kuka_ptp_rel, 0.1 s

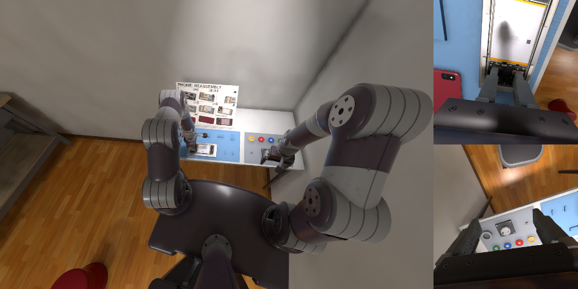R joints -2 10 29 124 0 17 2, 327 -179 245, 0 0 -100, 0 100 0, 94. L joints 15 56 34 80 1 11 83, 419 287 32, 0 0 -100, -99 -16 0, 30. Torso joints 840. Base. Camera 4 16 896, 48 13 -87, 25 -97 0

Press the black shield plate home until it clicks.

R: PTP_REL {A1 0.08, A2 -0.13, A3 0.03, A4 0.15, A5 0.05, A6 -0.09, A7 -0.13}
L: PTP_REL {A1 -0.05, A2 -1.19, A3 0.05, A4 0.86, A5 -0.24, A6 0.15, A7 0.29}
